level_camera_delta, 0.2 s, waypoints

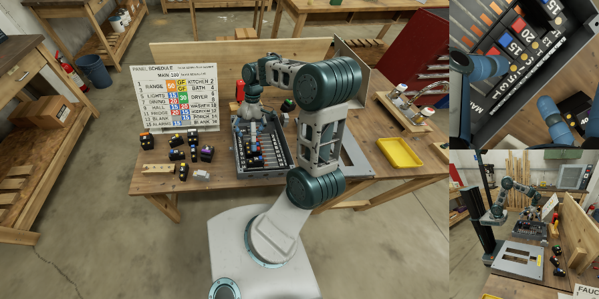R 107 589 495, 1 97 -23, -100 -1 -7, 52, tips 0 -36 157, 116 0 145, 0 36 158, -118 0 143. Base. Head -9 55. Camera 737, 0 82 57, 100 0 0

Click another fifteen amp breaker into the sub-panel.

R436502492509498501501t500500500i506500494m500500500r495500496 B500500500
